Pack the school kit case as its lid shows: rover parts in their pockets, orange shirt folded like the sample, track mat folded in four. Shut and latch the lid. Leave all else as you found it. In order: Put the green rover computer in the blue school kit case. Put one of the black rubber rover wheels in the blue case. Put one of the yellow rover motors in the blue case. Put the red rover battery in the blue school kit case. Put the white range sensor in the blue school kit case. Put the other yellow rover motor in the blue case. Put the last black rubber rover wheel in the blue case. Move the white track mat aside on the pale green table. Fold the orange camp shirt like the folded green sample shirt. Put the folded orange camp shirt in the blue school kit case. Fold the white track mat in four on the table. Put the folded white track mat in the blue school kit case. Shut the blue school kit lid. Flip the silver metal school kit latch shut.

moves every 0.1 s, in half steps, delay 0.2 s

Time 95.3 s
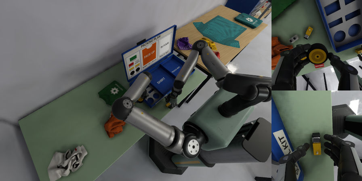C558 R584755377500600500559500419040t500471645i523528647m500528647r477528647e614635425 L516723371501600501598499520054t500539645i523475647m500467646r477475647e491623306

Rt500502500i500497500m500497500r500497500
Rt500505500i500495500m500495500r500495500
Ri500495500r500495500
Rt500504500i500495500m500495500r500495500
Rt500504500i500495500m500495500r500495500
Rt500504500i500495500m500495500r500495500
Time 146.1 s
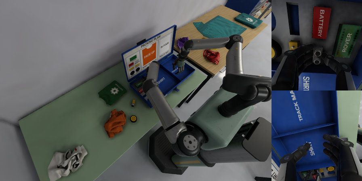C558 R604723453500600500553500415034t500473645i523525647m500525647r477525647e671628432 L537754424500600500434500576020t500521645i523484646m500484646r477484646e527654354

hold
hold
hold
hold
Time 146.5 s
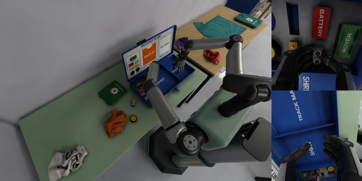C558 R604724453500600500553500415034t500473645i523525647m500525647r477525647e671628432 L537754424500600500434500576020t500521645i523484646m500484646r477484646e528654354

Lt500491497i500504499m500505499r500505499
Lt500496499i500502500m500502500r500502500
Lt500501500i500500499m500499500r500499500
Li500499500
Lt500501500r500499500
Li500499500m500499500r500499500
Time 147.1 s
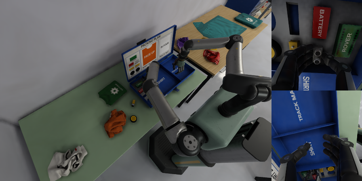C558 R605723453500600500553500415034t500473645i523525647m500525647r477525647e671628432 L537754424500600500434500576022t500522645i523483646m500483647r477483647e528654354

Lt500502500i500498500m500497500r500497500
Lt500504500i500496500m500495500r500495500
Li500497500r500495500
Lt500502500m500498500r500497500
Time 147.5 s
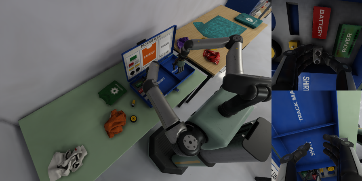C558 R604723453500600500553500415034t500473645i523525647m500525647r477525647e671628432 L537754424500600500434500576025t500524645i523481647m500481647r477481646e528654354

Lr500498500
Lr500499500
L501496496r500501500
L499472494r500501500
L498440493i500498500m500498500r500499500
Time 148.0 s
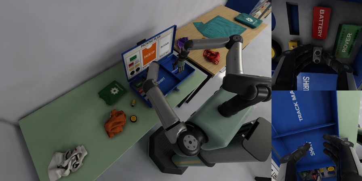C558 R604724453500600500553500415034t500473645i523525647m500525647r477525647e671628432 L537754424500600500434500576030t500526645i523479647m500478646r477478646e527654354

L498424493t500499500
L500424493i500498500
L501448496r500499500
hold
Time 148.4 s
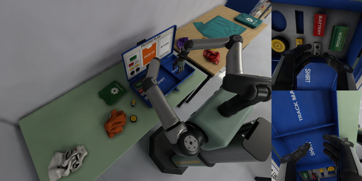C558 R604723452500600500553500415034t500473645i523525647m500525647r477525647e671628432 L536739423500600500434500576031t500526645i523477647m500477647r477477646e525644352

L501498496
hold
L498498493t500501500i500499500m500499500r500499500
L485496476502492501500t500505500i500495500m500495500r500495500
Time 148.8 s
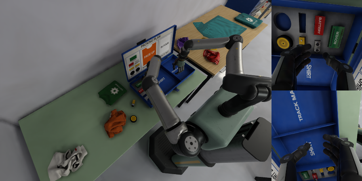C558 R604724453500600500553500415034t500473645i523525647m500525647r477525647e671628432 L537737423500600500434500575031t500525645i523477647m500476647r477476646e525643352

L468492456502482501500i500495500m500495500r500495500e454478468
L459492444501478498500t500504500i500496500m500496500r500496500e446474459
L459492441501476498500
L459494441500476500500
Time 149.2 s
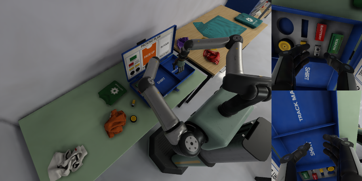C558 R604723453500600500553500415034t500473645i523525647m500525647r477525647e671628432 L531736416500600501427499568040t500529645i523472647m500472647r477472647e516639345

L459492444498476499500t500501500
L458492443498476499500
L459494441500476500500e462482454
L459504439500478500500e465484453
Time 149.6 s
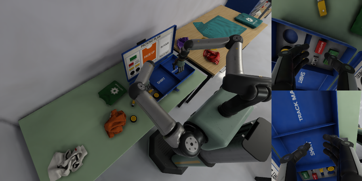C558 R605724453500600500553500415034t500473645i523525647m500525647r477525647e671628432 L521735403500600500415500553042t500530645i523471647m500471647r477471647e504638334

L454516435500478500500e461502453
L454526435498476499500
L454526435500476500500
L454526435500478500500
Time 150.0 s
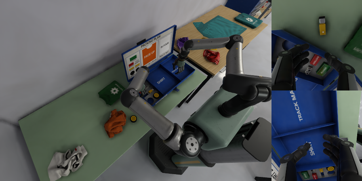C558 R605723452500600500553500415034t500473645i523525647m500525647r477525647e671628432 L512738390500600500407500537042t500531645i523471647m500471647r477471647e495637323

L457524437500478500500
L471516455500486500500
hold
hold
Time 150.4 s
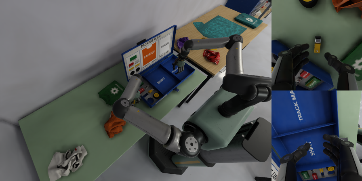C558 R604723452500600500553500415034t500473645i523525647m500525647r477525647e671628432 L503743378500600501403500523042t500531645i523471647m500471647r477471647e487641311

hold
L501498498500498500500
hold
L500500497500500500500t500498500i500502500m500502500r500502500
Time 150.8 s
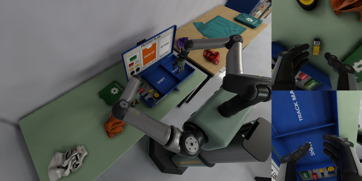C558 R605724453500600500553500415034t500473645i523525647m500525647r477525647e671628432 L503743378500600500402500522042t500531645i523471647m500471647r477471647e487641311

L500506497t500497500
L501510498t500499500i500501500m500501500r500501500
L501510498t500498500i500501500m500501500r500501500
L501508498t500499500
